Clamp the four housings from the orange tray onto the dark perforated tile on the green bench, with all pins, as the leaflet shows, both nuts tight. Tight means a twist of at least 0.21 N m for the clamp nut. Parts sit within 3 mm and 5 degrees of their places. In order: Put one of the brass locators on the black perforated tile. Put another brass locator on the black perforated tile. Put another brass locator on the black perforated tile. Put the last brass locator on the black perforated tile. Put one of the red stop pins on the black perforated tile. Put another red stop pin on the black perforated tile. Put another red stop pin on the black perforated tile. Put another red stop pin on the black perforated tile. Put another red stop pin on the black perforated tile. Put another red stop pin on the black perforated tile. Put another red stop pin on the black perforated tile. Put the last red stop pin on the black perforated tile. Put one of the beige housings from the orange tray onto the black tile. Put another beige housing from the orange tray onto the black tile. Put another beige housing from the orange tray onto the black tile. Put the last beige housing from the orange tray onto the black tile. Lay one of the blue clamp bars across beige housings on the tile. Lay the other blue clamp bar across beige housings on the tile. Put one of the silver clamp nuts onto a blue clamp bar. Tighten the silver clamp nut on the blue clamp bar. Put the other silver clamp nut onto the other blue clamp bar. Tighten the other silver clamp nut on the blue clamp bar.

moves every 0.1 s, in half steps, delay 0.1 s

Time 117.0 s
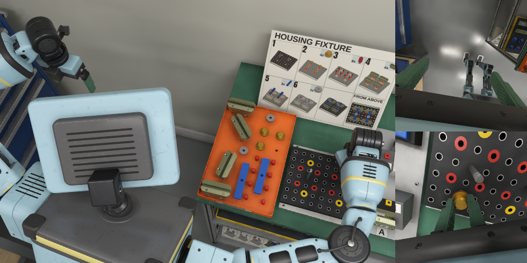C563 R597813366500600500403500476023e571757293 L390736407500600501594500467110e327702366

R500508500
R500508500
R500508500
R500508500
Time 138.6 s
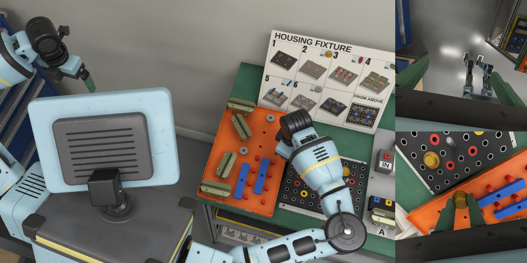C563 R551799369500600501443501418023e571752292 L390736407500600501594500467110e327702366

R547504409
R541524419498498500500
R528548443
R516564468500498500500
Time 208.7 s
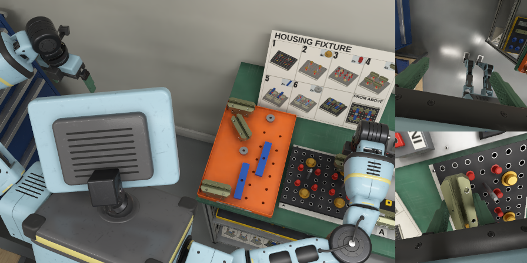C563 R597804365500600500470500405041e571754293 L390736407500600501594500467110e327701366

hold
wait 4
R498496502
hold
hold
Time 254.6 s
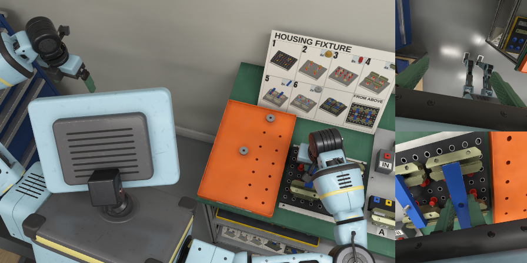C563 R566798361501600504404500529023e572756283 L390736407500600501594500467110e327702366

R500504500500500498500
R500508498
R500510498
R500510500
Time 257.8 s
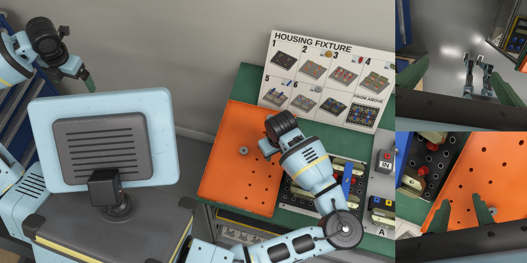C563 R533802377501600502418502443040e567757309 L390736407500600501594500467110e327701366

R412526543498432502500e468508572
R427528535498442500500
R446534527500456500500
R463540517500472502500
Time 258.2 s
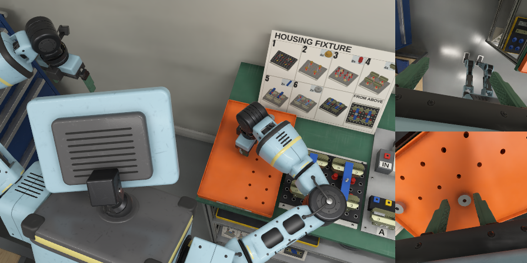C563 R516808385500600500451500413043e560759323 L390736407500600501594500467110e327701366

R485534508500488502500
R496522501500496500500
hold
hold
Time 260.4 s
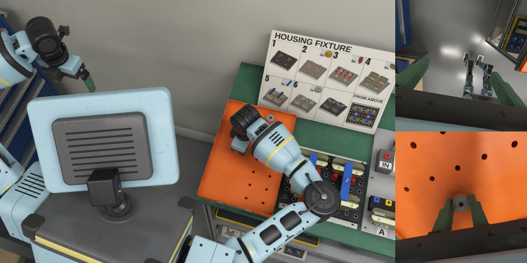C563 R515809386500600500457500410028e560759323 L390736407500600501594500467110e327701366

R558466476500474500500e524484457
R581474467500462500500e530490440
R598476461500454500500e532488428
R603476455498450500500
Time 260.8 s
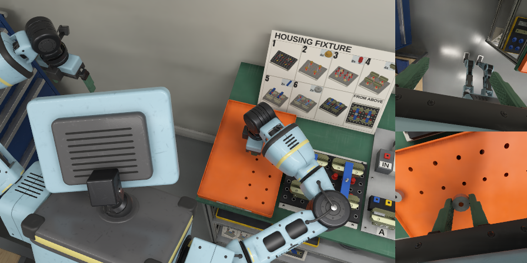C563 R529802380500600501480500402028e566756310 L390736407500600501594500467110e327701366

R603476455498450498500
R605476458500450498500
R605474458500448500500
R605476456500448500500
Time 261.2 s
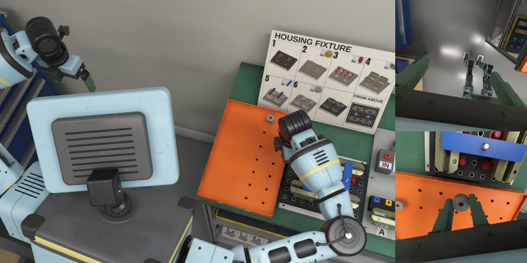C563 R552796370500600500518500402028e571755295 L390736407500600501594500467110e327701366

R605476456500448498500
R605476458500448498500
R601474457498450498500
R590478462498456500500e502490472
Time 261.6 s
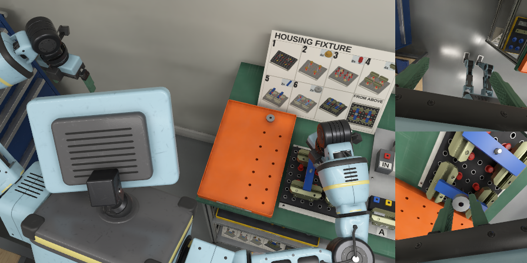C563 R575791360500600500555500416028e572755285 L390736407500600501594500467110e327701366

R579486468500462500500
R562512476500470498500
R543534482500478498500
R521538491500488500500
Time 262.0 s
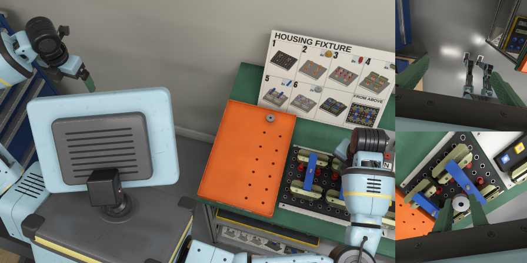C563 R591791353500600500574500433028e572755281 L390736407500600501594500467110e327701366

R506532497500496500500
R500518500
hold
hold
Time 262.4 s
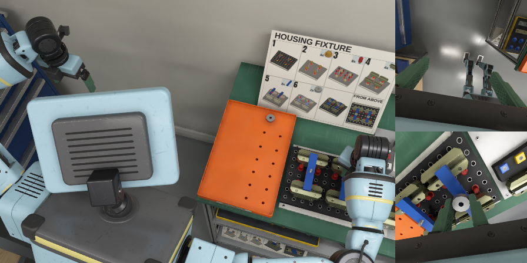C563 R593797352500600500577500436028e572756280 L390736407500600501594500467110e327701366

hold
R498502500
R496506499
R498508500
R500508500
R500508498
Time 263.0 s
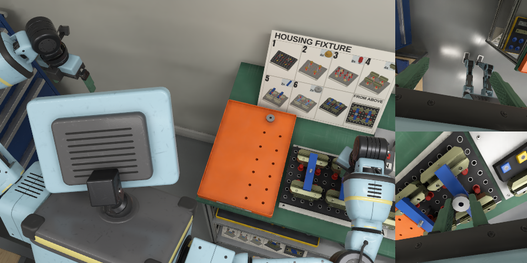C563 R592798352500600500577500436028e572756280 L390736407500600501594500467110e327701366

R500508500
R500508500
R500508500
hold
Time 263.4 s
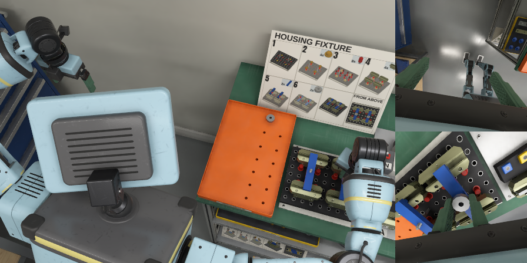C563 R592800352500600500577500436028e572757279 L390736407500600501594500467110e327701366

hold
R498504500500544502500
R498504500500588502500
R498504500500604500500
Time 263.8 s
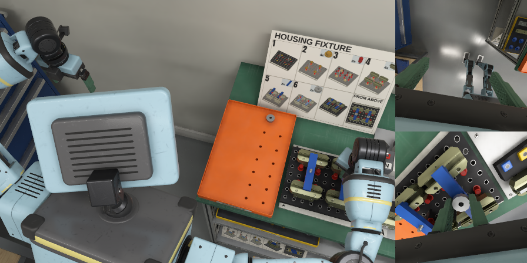C563 R592800352500600500560500420028e572757279 L390736407500600501594500467110e327701366

R498504500500606500500e501496496
R500504500500606502500
R500504500500606502500
R500504500500608500500
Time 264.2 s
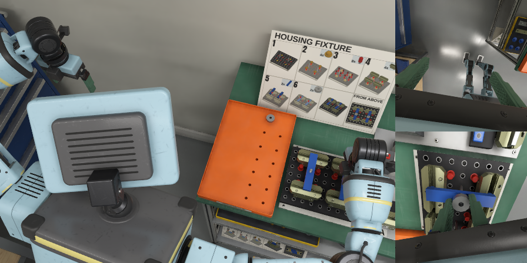C563 R592800352499600500485500401028e572757279 L390736407500600501594500467110e327701366

R498504500500606500500
R498504500500606502500e500496498
R498504500500608502500
R498504500500606500500
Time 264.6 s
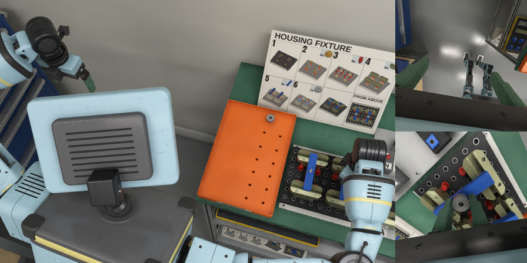C563 R592800352500600500418500443028e572756279 L390736407500600501594500467110e327701366

R498504500500606502500
R498504500500608502500
R498504500500608502500
R498504500500606502500e501494496
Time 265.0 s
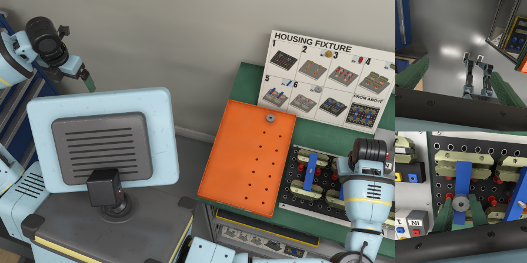C563 R592800352500600500402500520028e572757279 L390736407500600501594500467110e327701366

R498504500500606502500
R498504500500606502500
R498504500500606502500
R498504500500606502500
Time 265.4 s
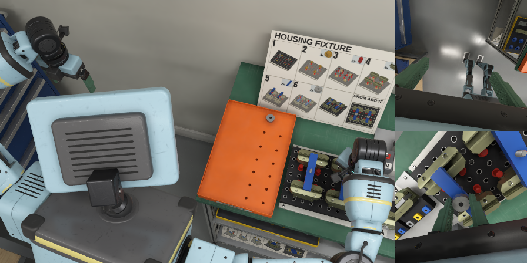C563 R592800352500600500446500584028e572757279 L390736407500600501594500467110e327701366

R498504500500606502500
R498504500500606502500
R498504500500608502500e500496498
R498504500500608502500
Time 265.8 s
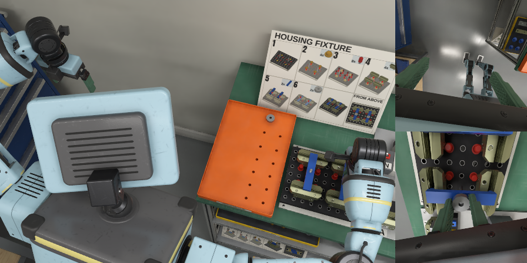C563 R592800352500600500523500597028e572757279 L390736407500600501594500467110e327701366

R498504500500606502500
R498504500500606502500
R498504500500600502500
R498504500500562500500
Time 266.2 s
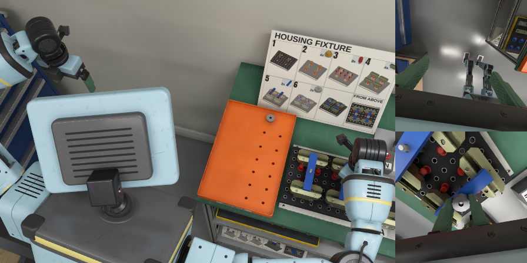C563 R592800352500600500586500551028e572757279 L390736407500600501594500467110e327701366

R498504500500522500500
hold
hold
R500500500
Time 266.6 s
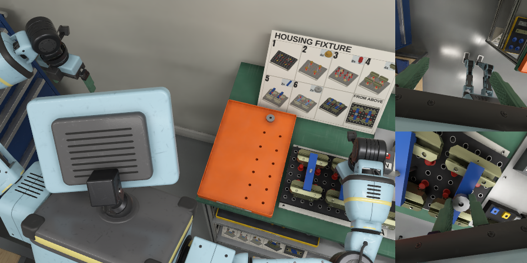C563 R592800352500600500594500534028e572757279 L390736407500600501594500467110e327701366

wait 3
R500500500500500500514
R500500500500500500510
hold
hold
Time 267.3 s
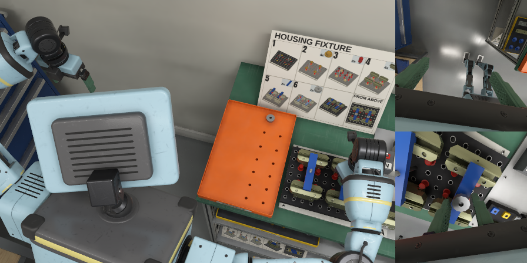C563 R592800352500600500594500534038e572757279 L390736407500600501594500467110e327701366

R500500500500496500500
R500502500500464500500
R498504500502422500500
R498502500502400500500
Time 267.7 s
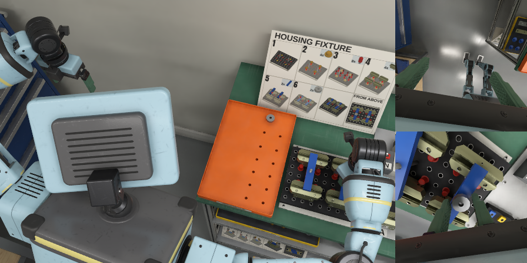C563 R592800352500600501580500560038e572757279 L390736407500600501594500467110e327701366

R500500500500394500500
R500500500500394500500
R500500500500394500500e501496504
R500502500500396500500
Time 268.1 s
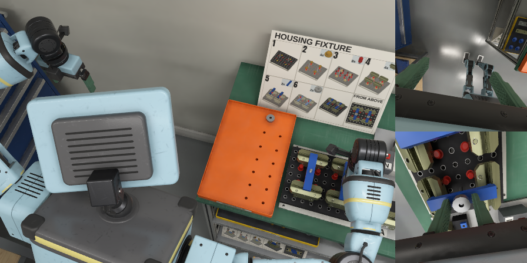C563 R592801352499600500512500599038e572758279 L390736407500600501594500467110e327701366

R500500500500394500500
R500500500500396500500
R502500500500394500500
R502500500500394498500e500492498
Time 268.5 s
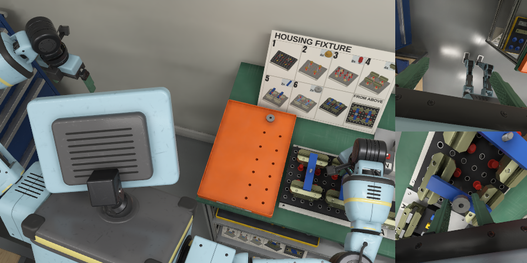C563 R592801352499600500437499578038e572758279 L390736407500600501594500467110e327701366

R500500500500394498500
R500500500500396500500
R500502500500394500500
R500500500500394500500
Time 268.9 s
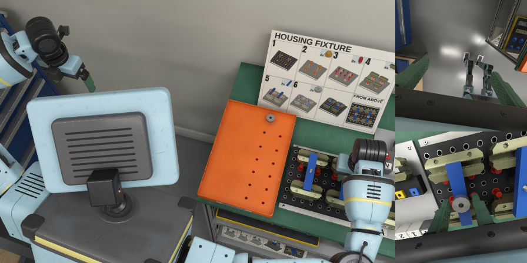C563 R592801352499600500400499508038e572757279 L390736407500600501594500467110e327701366

R500500500500394500500
R500500500500396500500
R500500500500394500500
R500500500502394500500e501494496
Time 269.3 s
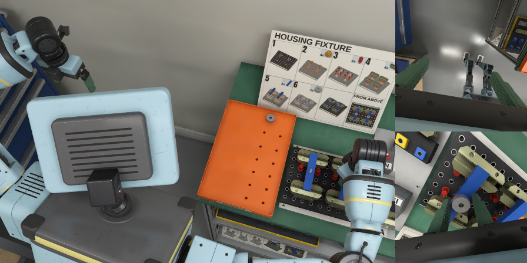C563 R592801352499600500425499433038e572758279 L390736407500600501594500467110e327701366

R500500500502396500500
R500498500500396498500
R500502500500394498500
R500502500500396500500
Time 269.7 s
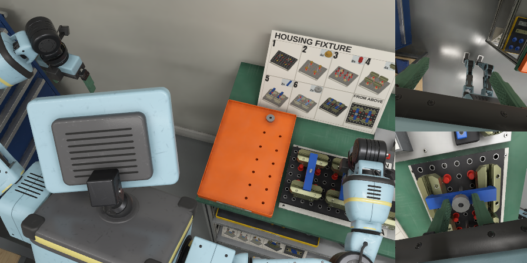C563 R592801352500600500496500400038e572758279 L390736407500600501594500467110e327701366

R500500500500394500500
R500500502500394500500
R500500500500396500500e500492498
R500500500500432500500
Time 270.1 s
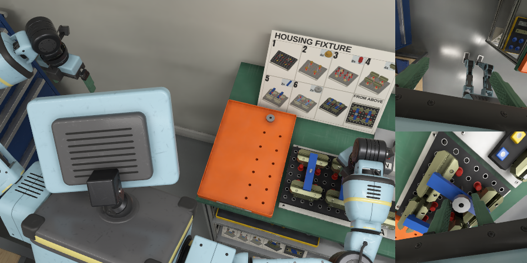C563 R592801352499600500569500427038e572757279 L390736407500600501594500467110e327701366

R500498500502474500500
hold
R502500500500500500462
hold
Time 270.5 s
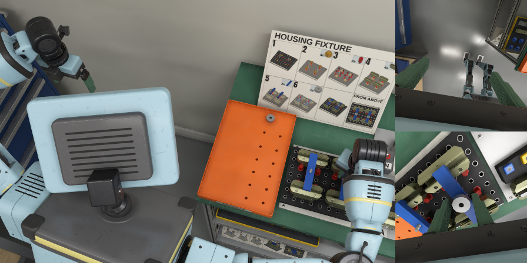C563 R592801352499600500577501436034e572757279 L390736407500600501594500467110e327701366

R500500500
hold
R500500500500504500500
R500500500500536500500
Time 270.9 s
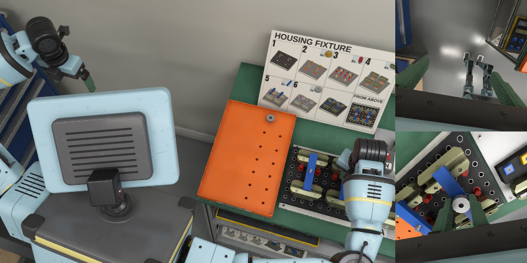C563 R592801352499600500576501435028e572757279 L390736407500600501594500467110e327701366

R500500500500578500500
R500500500500600500500
R500500500500604500500
R500500500500606500500
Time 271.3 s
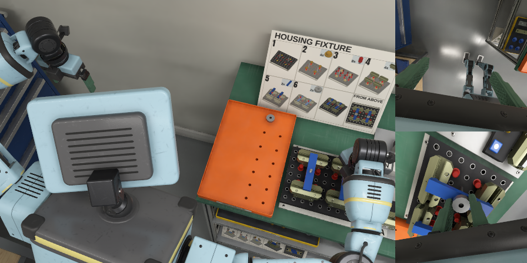C563 R593801352499600501518501402028e572758279 L390736407500600501594500467110e327701366

R500500500498606502500
R500500500500606502500e501496504
R500500500500606500500
R500500500498606500500
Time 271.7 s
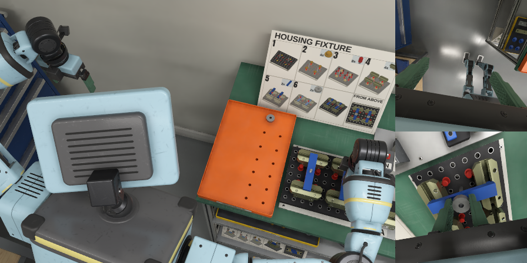C563 R592801352500600501442500419028e572757279 L390736407500600501594500467110e327701366

R500500502500606502500
R500500502500606502500
R500500502500606502500e500496500
R500500502500606502500
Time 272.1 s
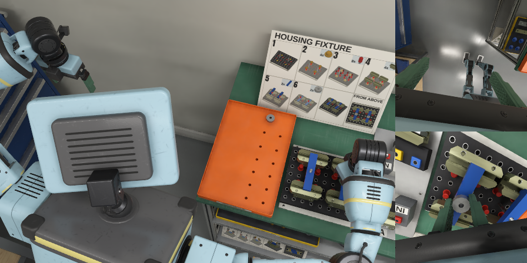C563 R592801352500600501401500486028e572758279 L390736407500600501594500467110e327701366

R500500502500606502500
R500500502500606502500
R500500502500606502500
R500500502500606502500e500498500
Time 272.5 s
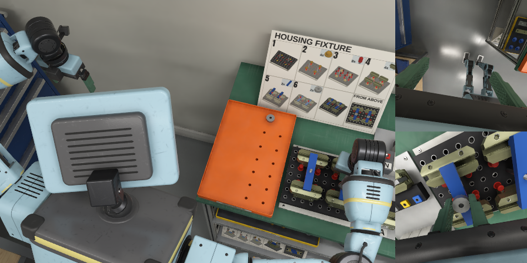C563 R592801352500600500421500562028e572758279 L390736407500600501594500467110e327701366

R502500502500604502500
R502500502500606502500
R502500502500606500500
R502500500500606500500e500496498
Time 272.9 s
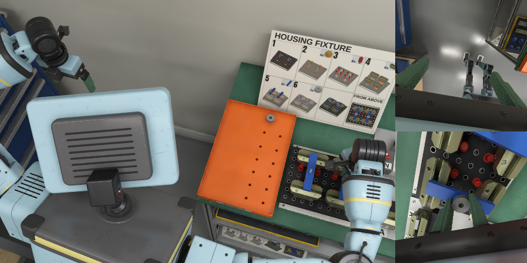C563 R592801352500600500490500599028e572758279 L390736407500600501594500467110e327701366

R502500500500606500500
R502500500500604500500
R502500500500606500500
R502500500500606500500
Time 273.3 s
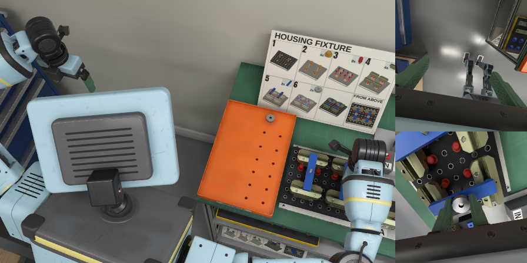C563 R592801352499600500565500576028e572758279 L390736407500600501594500467110e327701366

R502500500500602500500e500494498
R500500500500570500500
R500500500500528500500
hold
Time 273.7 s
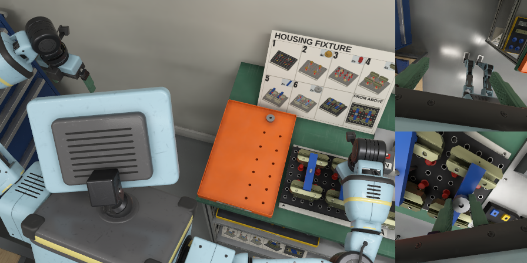C563 R592801353500600500594500534028e572757279 L390736407500600501594500467110e327701366

hold
R500500500500498500515
R500500500500498500510
hold
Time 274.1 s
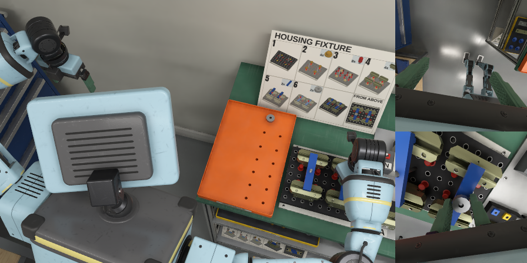C563 R592801352500600500594500535038e572757279 L390736407500600501594500467110e327701366

hold
R500500500500498500500
R500500500500464500500
R500500500500422500500
R500500500500400500500
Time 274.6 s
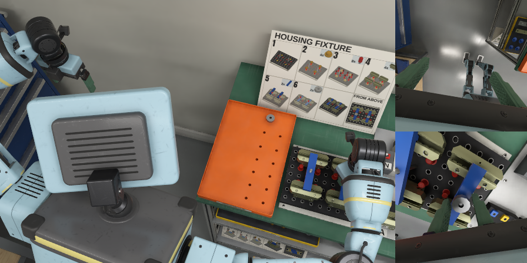C563 R592801352500600500585500553038e572757279 L390736407500600501594500467110e327701366

R500500500500396500500
R500500500500394500500
R500500500500394500500
R500500500500394500500e500494498
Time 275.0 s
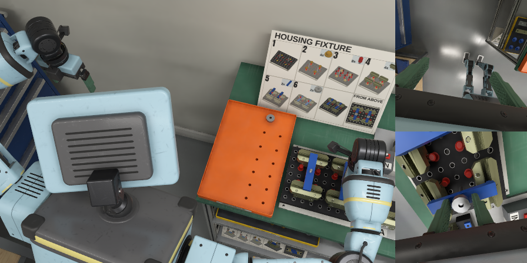C563 R592801352500600500522500598038e572758279 L390736407500600501594500467110e327701366

R500502500500394500500
R500500500500396500500
R500500500500396500500
R500500500500394500500
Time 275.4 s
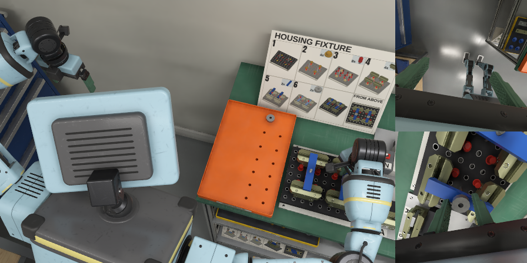C563 R592801352500600500445500583038e572758279 L390736407500600501594500467110e327701366

R500500500500394500500
R500500500500394500500
R500500500502396500500e501492496
R500500500500396500500
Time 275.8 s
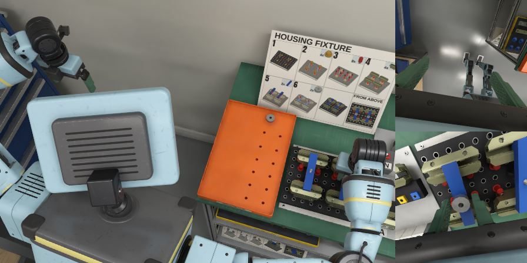C563 R592801352499600500402499518038e572757279 L390736407500600501594500467110e327701366

R500498500500394500500
R500500500500394500500
R500500500500394500500
R500500500500396500500
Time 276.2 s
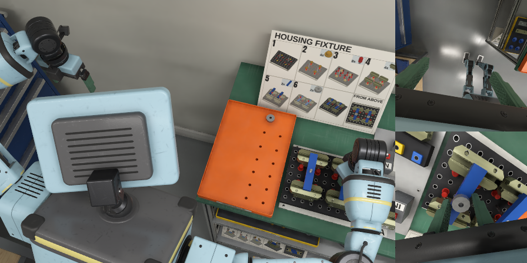C563 R592801352499600500419499441038e572758279 L390736407500600501594500467110e327701366

R500500500502396500500
R500500500502394500500
R500500500500396498500e500494498
R500502500500394498500
